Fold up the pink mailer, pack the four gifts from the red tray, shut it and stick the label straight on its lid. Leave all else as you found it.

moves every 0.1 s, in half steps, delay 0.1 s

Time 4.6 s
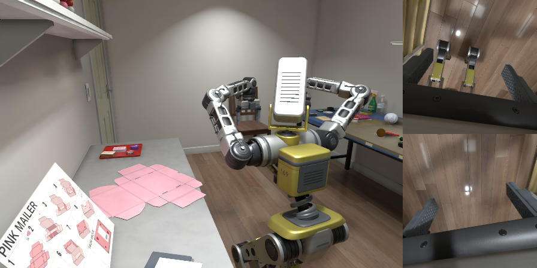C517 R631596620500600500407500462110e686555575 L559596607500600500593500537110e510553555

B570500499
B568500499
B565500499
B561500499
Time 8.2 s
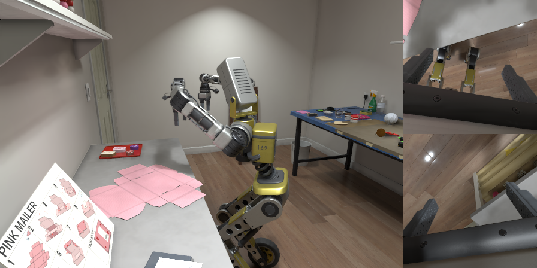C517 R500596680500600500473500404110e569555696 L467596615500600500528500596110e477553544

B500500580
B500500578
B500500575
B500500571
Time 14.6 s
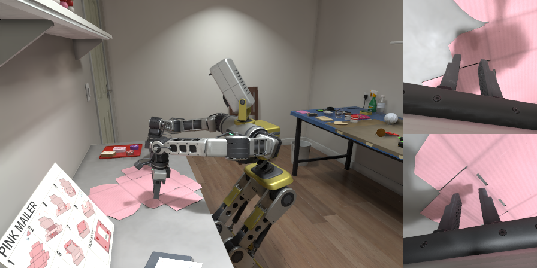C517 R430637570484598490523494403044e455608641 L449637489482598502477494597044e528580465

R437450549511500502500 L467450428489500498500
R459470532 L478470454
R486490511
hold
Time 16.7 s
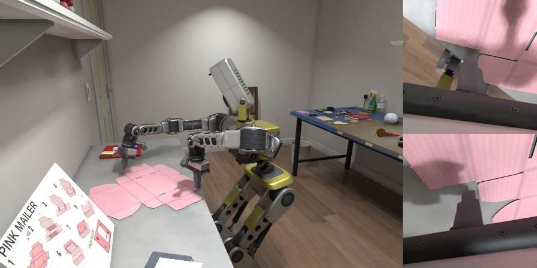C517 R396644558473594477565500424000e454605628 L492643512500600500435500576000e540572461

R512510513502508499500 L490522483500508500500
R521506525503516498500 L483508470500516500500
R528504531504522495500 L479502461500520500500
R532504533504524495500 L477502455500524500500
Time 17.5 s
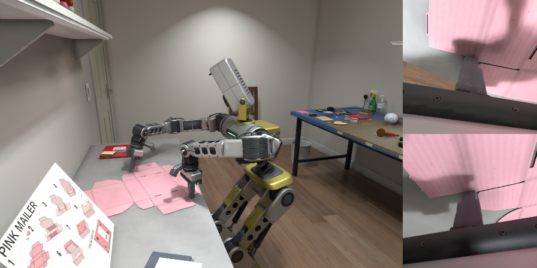C517 R405647566473595486547500412000e454607637 L486648501500600501453500588000e542578458

R538504524504524492500 L469504458498524501500e496502501
R533506521504520492500 L471504464498522501500
R519504513502512493500 L482504479500514500500
L492504493
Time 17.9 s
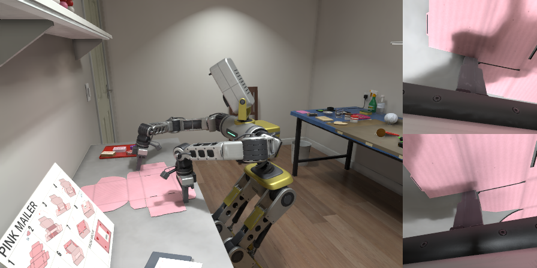C517 R413647573475597493528500404000e455607641 L479648491500600500472500596000e541579458

hold
hold
R496494498 L499482498
R493488498 L494462495500498503500
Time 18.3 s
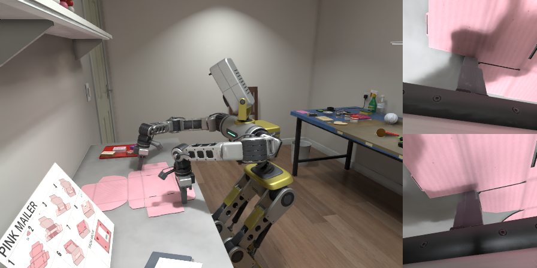C517 R414647573477597494526500403000e455607642 L479648491501600500475500597000e541579458

R492486499 L461466487499498508500
R492490499 L417484475495500514500
R489496498 L376494463494500519500e437502532
R489498498 L352496455492500523500e425508543
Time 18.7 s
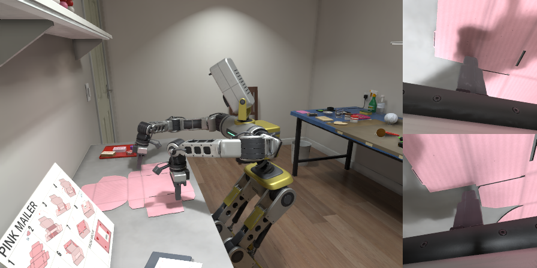C517 R413645573477597494526500403000e455606641 L470642487495600499474500596000e538578460

R489500498 L354496454492500523500e423518547
R489500498 L374502461494500522500e427522546
R490500497 L419514478496500515500
R493502498 L461526494
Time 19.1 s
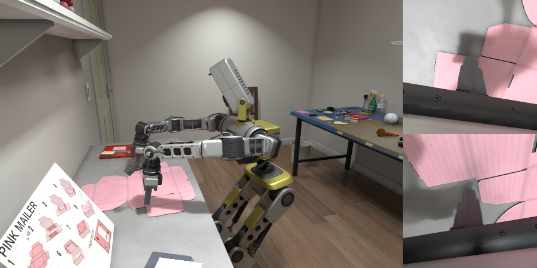C517 R410645573477597494526500403000e455605639 L440641478480598494474500596000e522581469

R498510497 L485530503
R500520497 L496528505
R504516492 L497518510
R503506488 L497506512
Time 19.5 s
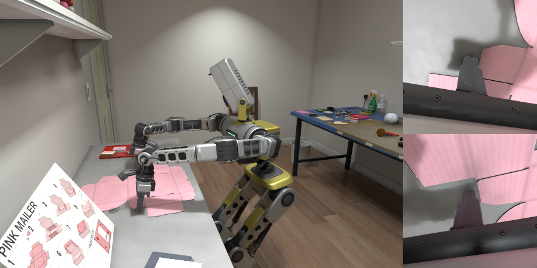C517 R409647572477597494526500403000e455606639 L435647478477597494474500596000e519585472

R504504485 L496506515
R502502489 L496504515
R502496493494500499500 L497498512506502501500
R501486494489500498500 L497488510511502504500
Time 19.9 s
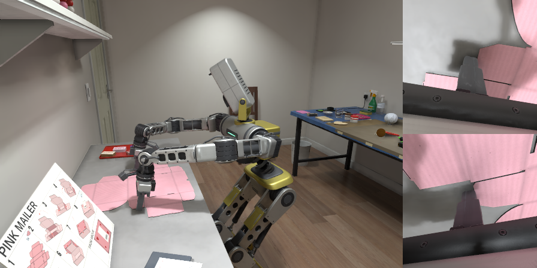C517 R410647571477597494526501403000e455606637 L435647479477597493473501596000e518585472

R501476492479498495500 L497476512520500507500
R505470486472498493500 L496470515529500509500
R506468478468500491500 L493468525533500508500
R511466467467500489500 L491468534533502508500
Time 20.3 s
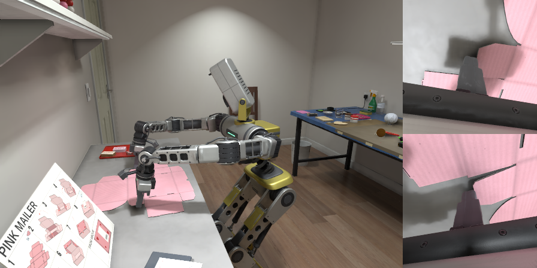C517 R410643570480596482526488404000e455606641 L435643480473596505474488596000e521586470

R514470452470498493500 L487472549529502509500
R518482440478498494500 L482482563522502506500e495498506
R517492438 L480490564
R516492441503500500500 L483492562497500500500
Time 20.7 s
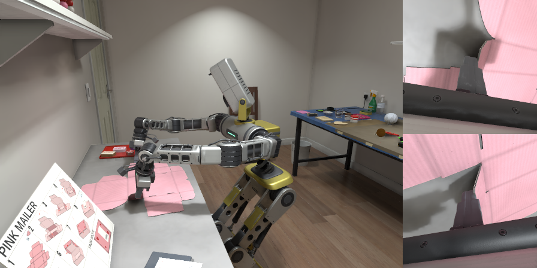C517 R412637562485592464525468409000e455607641 L432637489469592523475469592000e521587469

R516506444512500503500 L486506558489500498500
R516520448516500505500 L486520552485500496500
R513530461516500505500 L488530541484500495500
R509534471516500505500 L491536532482500493500
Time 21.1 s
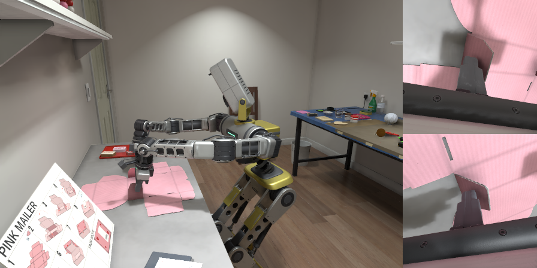C517 R416638549483594470526475407000e454606629 L429638501470594517475475593000e516585475

R505534479516500505500 L494536519484500495500
R503530488514500505500 L498532511488500497500
R501518494507500502500 L500520503493500498500
R500508500
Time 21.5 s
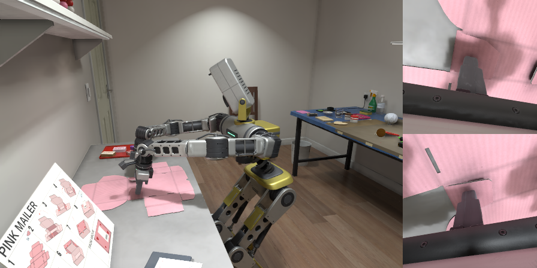C517 R417645545480596481526487404000e454606621 L428645506473596506474487596000e511585481

R498492504499500498500 L502492496e503490500
R496474511496500498500 L503474488503500500500e510484493
R491460529494500499500 L507458472504500502500e517484483
R489460543 L512458459504500502500e524486475
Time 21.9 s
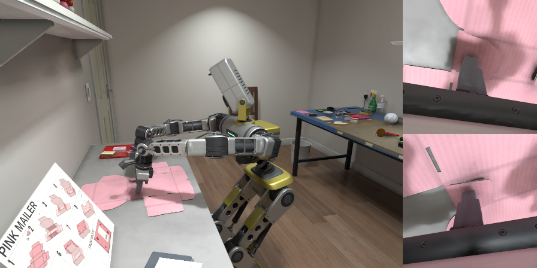C517 R417643545480596481526487404000e454605622 L428643505474596506474487596000e511584481

R488472558502500499500 L520472446502500499500e527488473
R497482570506500498500 L534484442496500495500
R533490578511498492500 L567490453493502488500
R572494584517498485500 L603494464492502479500
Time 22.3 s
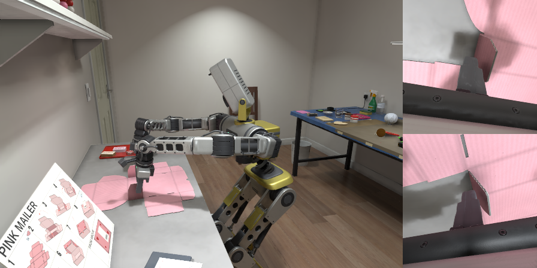C517 R415637557481596481526487404000e454603631 L433637494474596506474487596000e517581475

R594498580517498483500 L622498477495502476500e567476453
R602504574517500483500e512492561 L628502488496500478500e571478455
R609512566515500487500e515486561 L630510501496500481500e575486457
R614516560512500489500e517494557 L632516510497500482500e573496461
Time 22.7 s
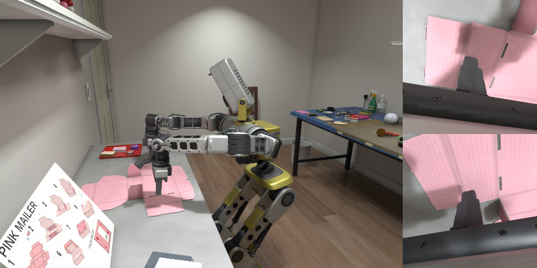C517 R433636574492599492526495404000e456602645 L457636488489599502474495596000e531577464

R608520552509500488500e517504547 L619520514498500487500e568502467
R592518541507500490500 L597518513499500488500e557502476
R555512524 L556510508
R519506509502500496500 L520504503
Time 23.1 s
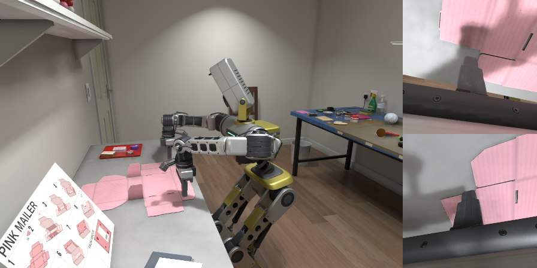C517 R453639584498600498526499403000e460602656 L479639490498600500474499597000e546576457

hold
hold
hold
hold
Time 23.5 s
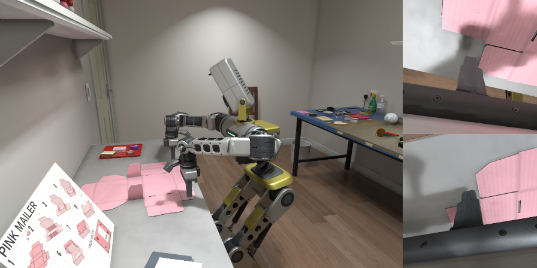C517 R458640586500600500526500403000e460602657 L484640491500600500474500596000e547576456

R503520500 L498520504
R503538500 L496538508500502500500
R501540502 L498542507
R502530499 L498530504
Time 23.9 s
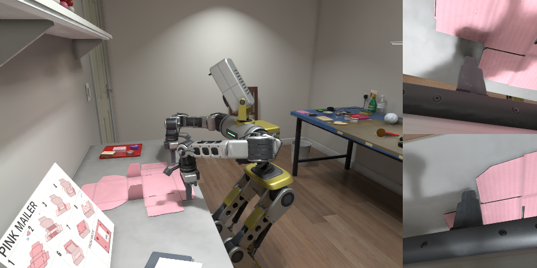C517 R458645586500600500526500403000e460604657 L484645492500600500475500597000e546578456

R502516493500502500500 L498516507
R503506488 L497506512
R504504485 L495506514
R503502488 L497504512
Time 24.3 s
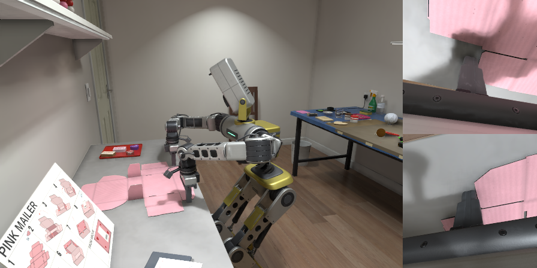C517 R459648585500600500525500403000e460605656 L483648493500600499474501597000e544579457

R501496492496500498500 L497496510506500501500
R501486494490500497500 L498488507510500503500
R501476492479500495500 L497476510519500506500
R505470486470498493500 L495470514529502509500
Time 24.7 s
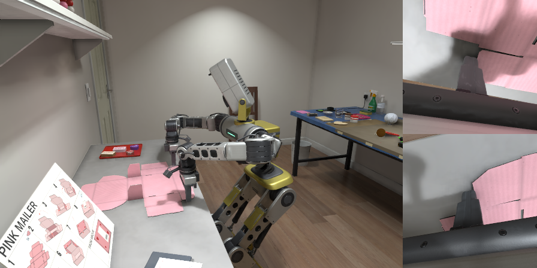C517 R459646585501600497525496403000e460605657 L483646494499600503474497597000e544579456

R506468478466498491500 L494466522534502509500
R509466468466500491500 L491466532534500509500
R513470453471500491500 L486472548529500509500e506502498
R518480440478498494500 L482482560522500506500e488498504
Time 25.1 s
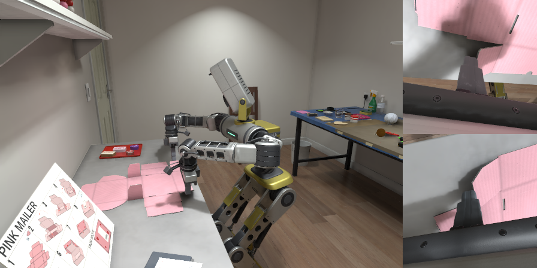C517 R460639581506597475524474407000e464605664 L482639497493597525475474593000e551582453

R517490438490500497500 L482490563e471490511
R518494440503500500500 L485492561497500500500
R516506444512500503500 L484506556488500497500
R514518448515500504500 L485520551485500496500
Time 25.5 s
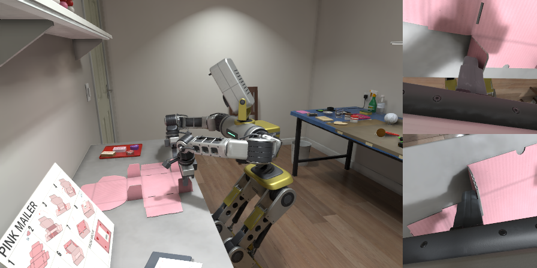C517 R463637568508595471525470408000e459605655 L479637511492596528476471592000e545580456

R510528460516500505500 L490530540484500495500
R507536470516500505500 L493534530484500495500
R506534481516500505500 L494534519485500496500
R503530488514500505500 L497530512488500497500
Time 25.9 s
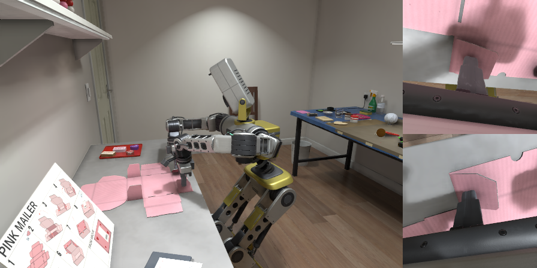C517 R465642560505598482525481405000e455605640 L477642518496598518475482595000e534577463

R501520494 L499520506493500498500e482492516
Le495494506
R499490506499500498500 L500492497
R497472512496500498500 L503474490503502500500
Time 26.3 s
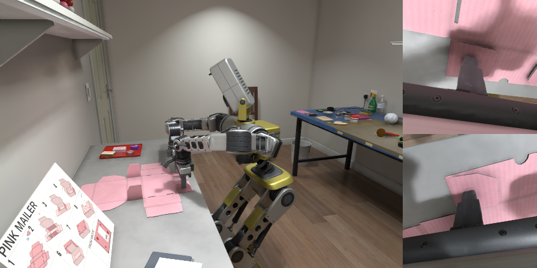C517 R466646559503599488526488404000e454606635 L476646520497599512474488596000e530575466

R493460525 L507460475504500502500
R490460537496500498500 L510460460504500502500
R483472547499500498500 L515470449503502500500
R474484549 L516476448497510500500
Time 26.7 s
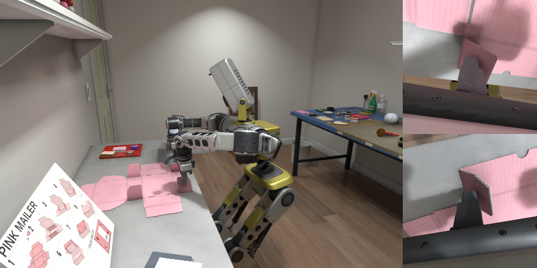C517 R464639564504599485525485404000e455603641 L477639515496599514475485596000e535574462

R445494520492500503500e510496537 L515462464492546503500e526490491
R419500485481502501500e506504518 L513448483490584507510e513484501
R430502455476502498500 L510456500492598506500e498492504
R455504432475502496500 L506474511497598502520e485500506
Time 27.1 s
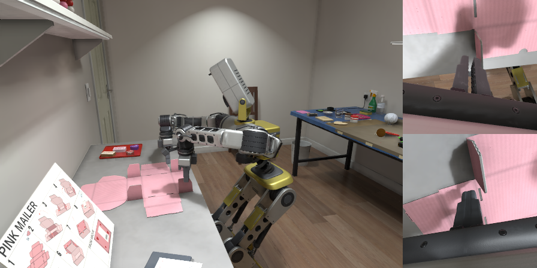C517 R451637567503597477525477406000e457603649 L481630507498599510517490598010e541573460

R471502407474500495500 L504486519499598498500e474502512
R478502389472500493500 L505492524499598496514e467502517
R482504381472500493500 L503496525499600496500e463508517
R485504385472500493500 L503500525499600496511e461508518
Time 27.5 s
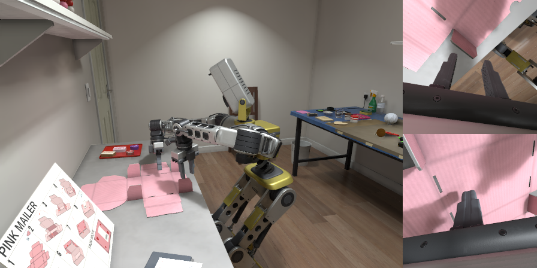C517 R445638546508591458523458412000e455607639 L482627511507599508578490562041e537573462

R488512397472500493500 L505504524500596493500e463506520
R491518410475500493500 L503504520500586493500e468502521
R493526423478500494500 L501502512499552496500e479506513
R495528436482502496500 L501500504500518500500e494502505
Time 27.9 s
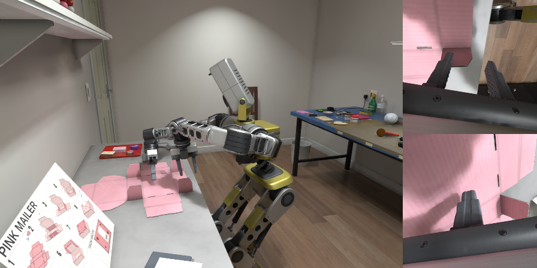C517 R442641525513581443521441422000e454612625 L483627516514599500599486501052e529575467

R497520462489502498500
L500500500500500500500
L500500500
hold
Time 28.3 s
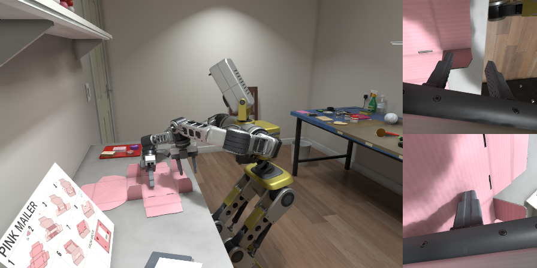C517 R441644519513577437519436426000e455616620 L483627516514599500599486498052e528575467

R500502500 L500506500
R498512497 L498534494
R496524495 L496566491
R498532494 L496576491
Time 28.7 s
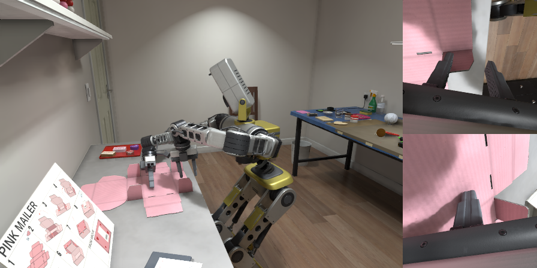C517 R441646518513577437519436426000e456617620 L483632515514599499599486498052e528576467

R499534496 L496564495
R499536498 L485526493500502497500
L473486490501502494500
L466464491501500494500e484480519
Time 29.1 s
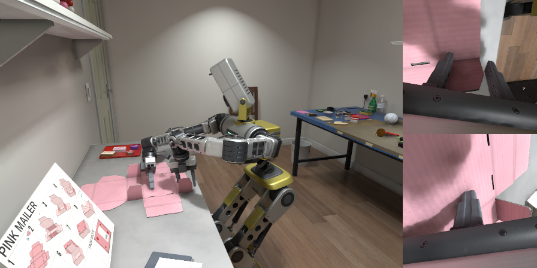C517 R441646518513575436520434427000e456618621 L481641514515599499599485497052e526583466

L464462489
L462466488500500503500
L458470486499500508503
L452476486499496513500
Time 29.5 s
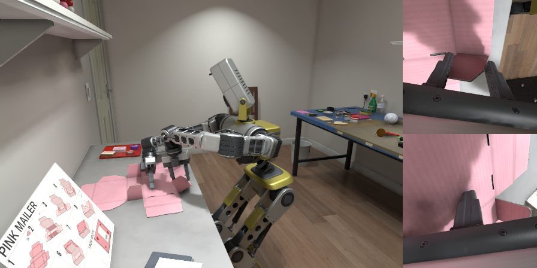C517 R441646518513575435520434427000e456618621 L474633512516599500599484497052e523579469

L448480484500492517512
R499534496 L447488482499488518500
L447496482497482517511
L446504480505478514500e497502502
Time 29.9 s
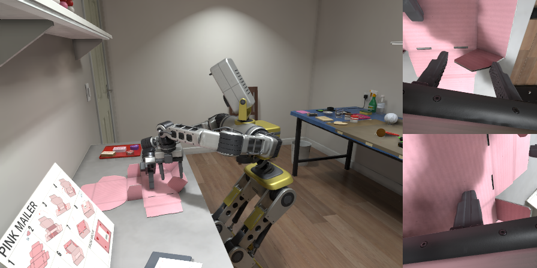C517 R441646518513575435520434427000e456618621 L464629510505600500600495504079e522578471

L447510479512476513500e500508497
L449518478513476511500e496514498
L455526479509478506500
L468530487506486501500
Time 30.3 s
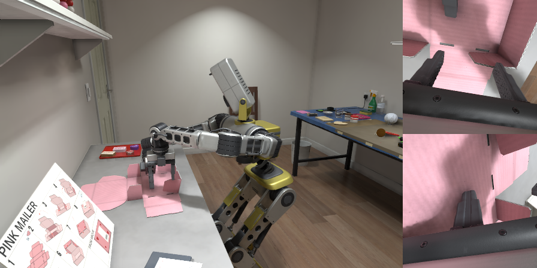C517 R441646518513575436520434427000e456618621 L454630506497600507598501521079e521579471

R502528499 L482530493502494499500
R512500516 L493526498
R530470537507500500500
R555452554517500503500
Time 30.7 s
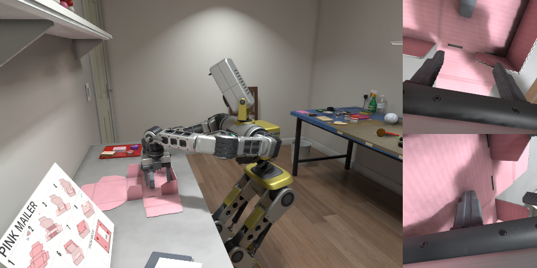C517 R441646519513576436520435427000e456618622 L451632504498600509597500525078e519581473

R565444551524502509500 L502520499498500501500
R559448533527506520500
R547448513525512531500
R540450498522520546500
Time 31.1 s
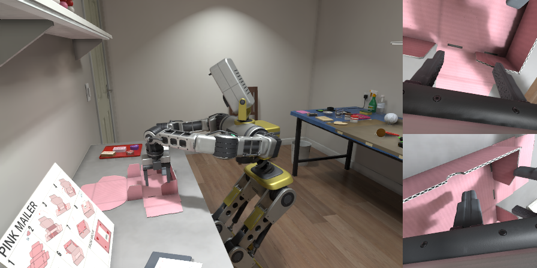C517 R455633529502586450523451416000e454608627 L451632504499600509597499525078e518581473

R538458492516524555500
R547478483500520544500
R553500478487512527500
R535506487488506511500
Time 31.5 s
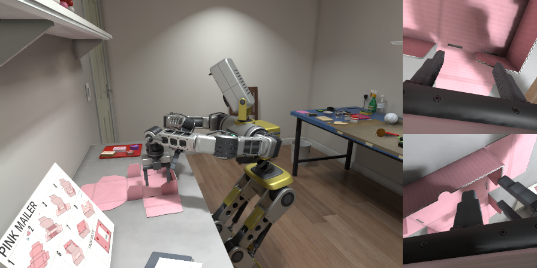C517 R465627527466584458523464410000e454594616 L451632504498600509597499525078e518581473

R512504493497502502500
R500502497
hold
hold
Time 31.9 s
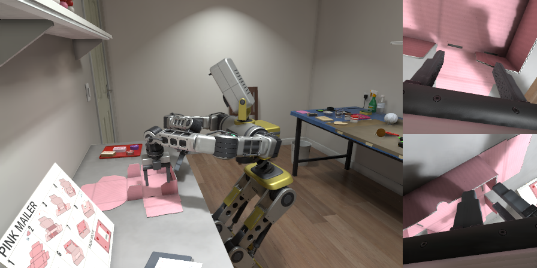C517 R468627525463582456523462411000e455594612 L451632504499600509597499525078e518581473

hold
R497502500
R497504500
hold
hold
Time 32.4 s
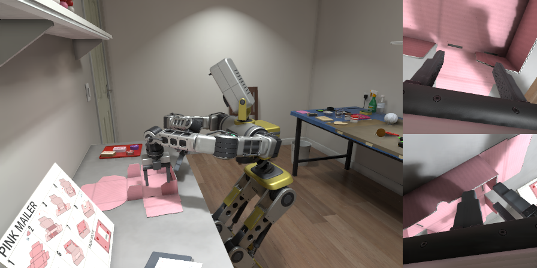C517 R468627525463582456523462411000e455594613 L451632504499600509597499525078e518581473

hold
R496514498
R492530496
R492536496
R495534496 L503514500
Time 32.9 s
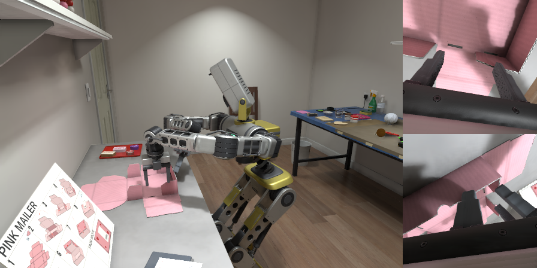C517 R467630525463582455523462411000e455596613 L451632504499600509597499525078e518581473

R496534498 L511494502489500498500
R496534498 L510470500482498496486
L460466492485486503500
L400478482491474512488e448492568
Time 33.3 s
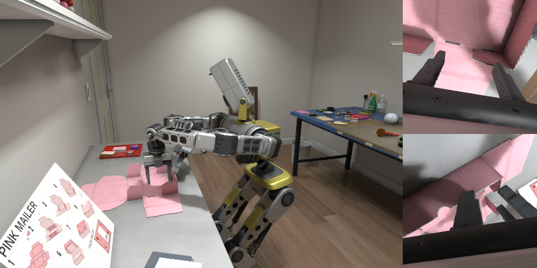C517 R467631525461580454524460411000e455596613 L452629505500600502597500526064e518579474

L369502477487468527500e443504574
L363516472479466545500e458510558
L401540476482474536500
L456566488496488511500
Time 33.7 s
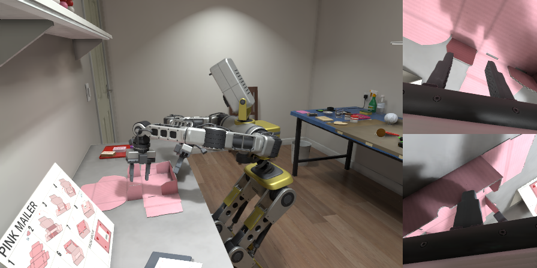C517 R467631525461580454524460411000e455596613 L428627501481598489587522545052e508579488

L491578494505498494500
L499572496507500490500
L507538500505500494500
L521496505
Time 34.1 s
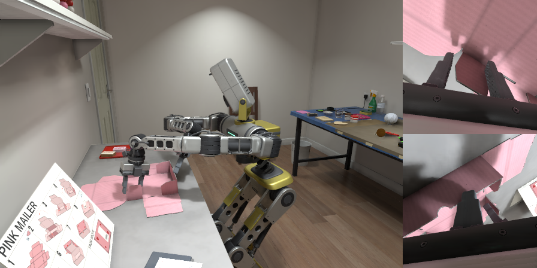C517 R467631525461580454524460411000e455596613 L423641499481597488584522549052e504587491

L529468506502500499500
L530464507504500495500
L533466508504500489500e517468490
L539468509504500489503e513472488
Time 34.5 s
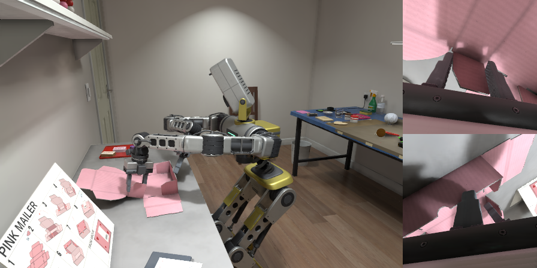C517 R467631525461580454524460411000e454596613 L428637500482598490584520550053e507584487

L543472511506502488500e517480483
L544480510508504484511e515488484
L547488510510510483500e514494482
L550494510510516483511e517494480
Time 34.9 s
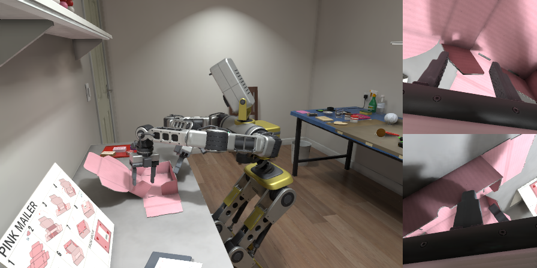C517 R467631525461580454524460411000e455596613 L437630502490599494587512549067e511579483

L552502509508520484500
L550506508505522486500
L550514508503524490500
L548520504502524493500
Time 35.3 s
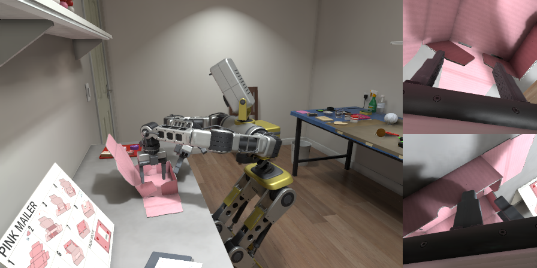C517 R467631525461580454524460411000e455596613 L448629504499600499593501537078e515578478

L534526502502518496500
L514526499500508500500
R498522497 L503524500
R500506500 L504524499500500497493
